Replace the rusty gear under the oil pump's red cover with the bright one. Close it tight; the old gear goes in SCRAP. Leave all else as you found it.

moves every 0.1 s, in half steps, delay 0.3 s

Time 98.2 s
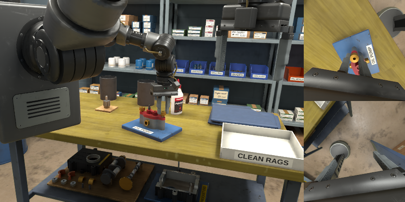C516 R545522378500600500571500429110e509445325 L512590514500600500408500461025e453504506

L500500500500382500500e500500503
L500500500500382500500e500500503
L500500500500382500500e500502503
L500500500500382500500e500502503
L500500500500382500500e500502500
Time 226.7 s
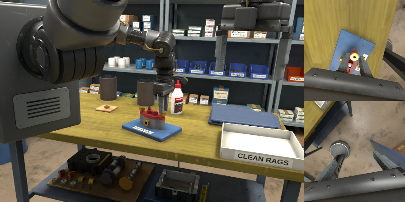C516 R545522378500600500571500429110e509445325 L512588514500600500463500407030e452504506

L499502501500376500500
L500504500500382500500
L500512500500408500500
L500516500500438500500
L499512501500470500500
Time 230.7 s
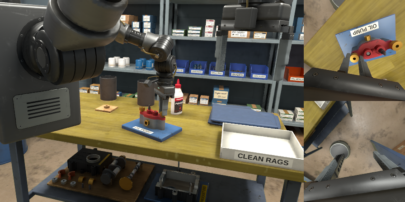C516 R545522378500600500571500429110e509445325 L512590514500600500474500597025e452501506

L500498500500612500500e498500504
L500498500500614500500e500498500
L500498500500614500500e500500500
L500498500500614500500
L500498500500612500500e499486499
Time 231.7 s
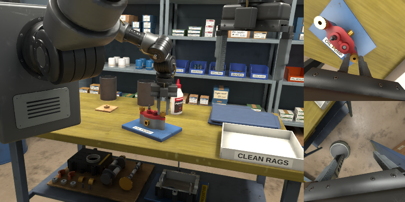C516 R545522378500600500571500429110e509445325 L512591514500600500598500479025e452497505

hold
hold
hold
hold
L500496500500500500510
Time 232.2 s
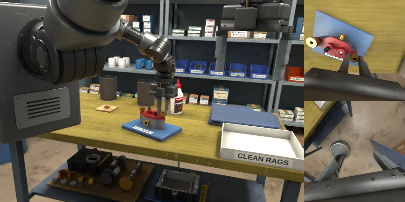C516 R545522378500600500571500429110e509445325 L512591514500600500588500452025e452495504

L500496500500500500505
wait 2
L499498499500490500500
L500490500500474500500
L500488500500444500500
L499490501500410500500
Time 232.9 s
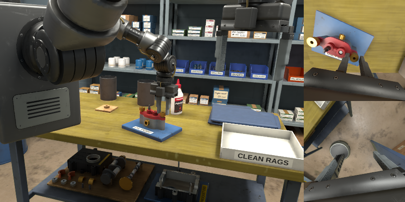C516 R545522378500600500571500429110e509445325 L512590514500600500589500453030e452495504

L499496501500388500500
L500498500500378500500
L500500500500376500500
L499500499500374500500
L499500501500374500500
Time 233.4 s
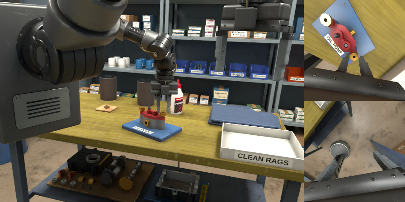C516 R545522378500600500571500429110e509445325 L512588514500600500596500528030e452498506

L500500500500376500500
L499500501500376500500e501512499
L499500499500376500500e500502500
L500500500500376500500e500498500
L500500500500376500500e500498500
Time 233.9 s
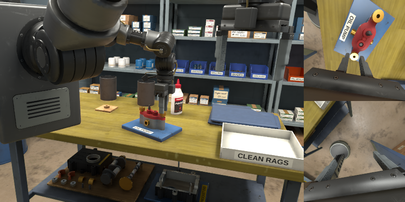C516 R545522378500600500571500429110e509445325 L512588514500600500530500595030e452504506

L500500500500374500500e500500497
L499498499500374500500e499498499
L499500501500376500500e499500501
L499500501500376500500e499500499
L499498501500374500500e499498499
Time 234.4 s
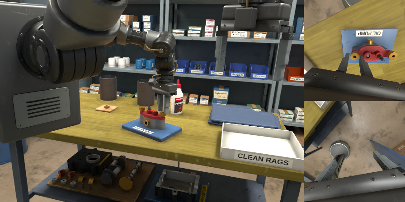C516 R545522378500600500571500429110e509445325 L512588514500600500423500563030e452504506

L499500499500376500500e499498499
L499500499500374500500e500502497
L500498500500376500500e501502499
L500500500500376500500e500496500
L500502500500378500500e499496501
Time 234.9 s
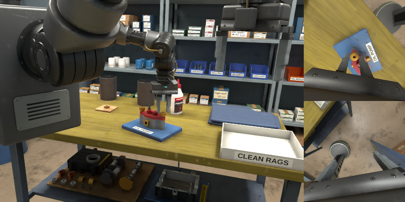C516 R545522378500600500571500429110e509445325 L512588514500600500408500462030e452504506

L499498501500376500500e499500501
L499498501500374500500e500504503
L499500501500374500500e500500500
L500502500500374500500e501504499
L501500499500376500500
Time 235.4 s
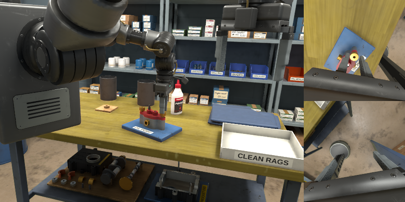C516 R545522378500600500571500429110e509445325 L512588514500600500480500402030e452504507

L499502499500376500500e501512499
L497508500500392500500
L499514501500422500500
L500516500500456500500
L500508500500480500500
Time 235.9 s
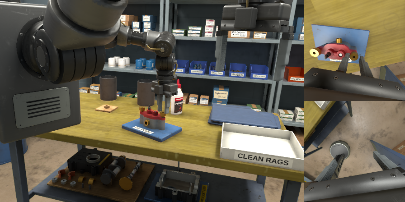C516 R545522378500600500571500429110e510445325 L512588514500600500582500442030e453506506

hold
hold
hold
L500500500500502500470
hold
hold
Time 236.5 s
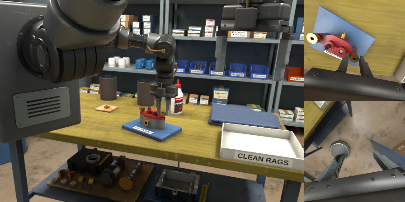C516 R545522378500600500571500429110e510445325 L512591514500600500592500460030e453509506

hold
L500500500499516499500
L500500500499542499500
L500500500500572500500e497482503
L500500500500594500500
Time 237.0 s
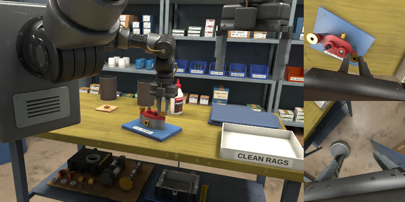C516 R545522378500600500571500429110e510445325 L512591514500600500592500460025e453509505

L500500500500608500500
L500500500500612500500
L500500500500612500500
L500500500500612500500
L500500500500614500500
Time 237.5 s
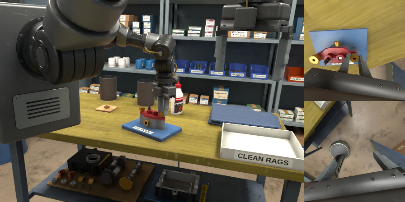C516 R545522378500600500571500429110e509445325 L512591514500600500550500413025e452505506

L500500500500614500500e500494497
L500500500500612500500e501508499
L500500500499612501500
L500500500499612501500e501500499
L500500500500614500500e500500500
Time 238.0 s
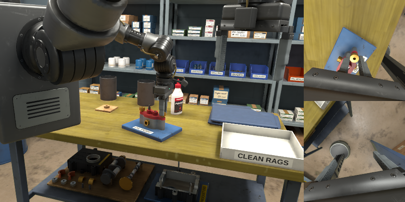C516 R545522378500600500571500429110e509445325 L512591514500600500447500415025e452501506

L500500500500612500500e500504500
L500498500500614500500e500498500
L500498500500612500500e502500496
L500498500500612500500e502498496
L500498500500614500500e500500500
